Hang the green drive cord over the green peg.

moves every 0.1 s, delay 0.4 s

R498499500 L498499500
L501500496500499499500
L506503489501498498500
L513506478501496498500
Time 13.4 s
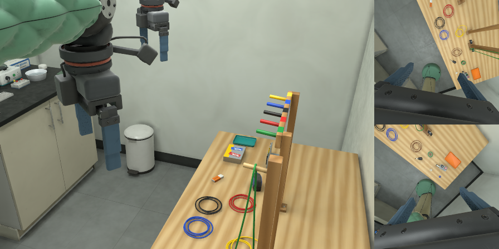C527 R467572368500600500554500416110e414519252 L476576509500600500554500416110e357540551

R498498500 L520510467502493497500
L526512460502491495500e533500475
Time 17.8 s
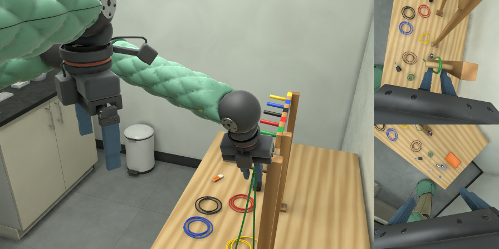C527 R467572369500600500554500416110e414518253 L542628429526593527591485462017e416559477

hold
hold
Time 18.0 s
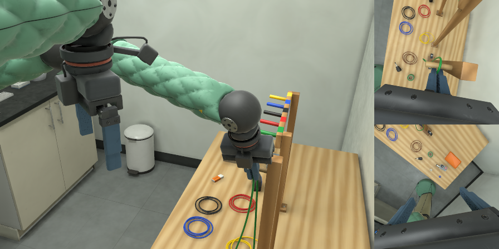C527 R467572369500600500554500416110e414518253 L542628429526593527591485462004e416559477

L497497501
L496497501
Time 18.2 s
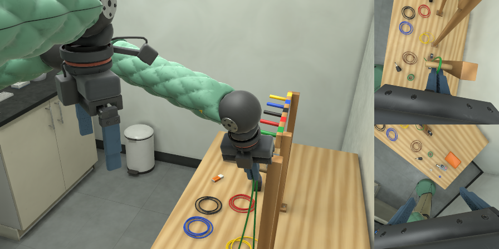C527 R467572368500600500554500416110e414518253 L542628429526593527591485462004e416559477

L496497501
hold
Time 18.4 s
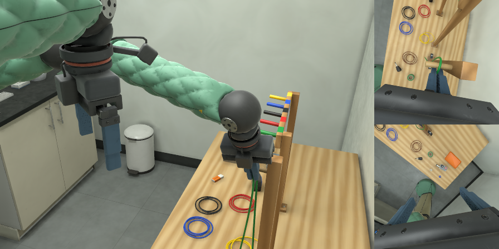C527 R467572369500600500554500416110e414518253 L542628429526593527591485462004e416559477

hold
hold
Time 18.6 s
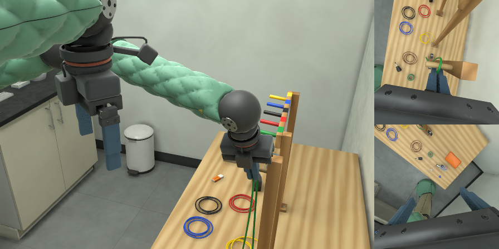C527 R467572369500600500554500416110e414518253 L541628429526593527591485462004e416559477

hold
hold
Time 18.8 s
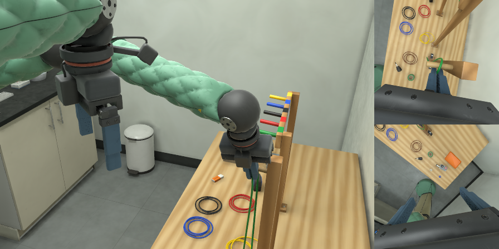C527 R467572369500600500554500416110e414518253 L541627429526593527591485462004e416559477

L494491500e503502490
L488484501
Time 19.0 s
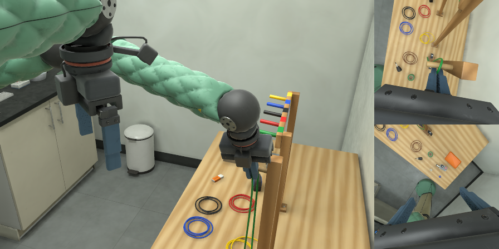C527 R467572369500600500554500416110e414518253 L541627429526593527591485462004e416559477

L479482505
L471487511
